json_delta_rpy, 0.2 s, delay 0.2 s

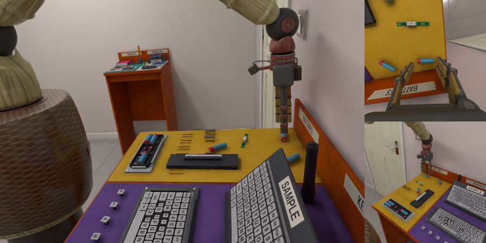R 794 -191 56, 5 -3 -100, 54 84 0, 66. Camera 346 -828 394, 20 90 -39, 96 -25 -11

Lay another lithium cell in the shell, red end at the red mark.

{"arm": {"position": {"x": 0.1, "y": -0.2, "z": -12.5}}}
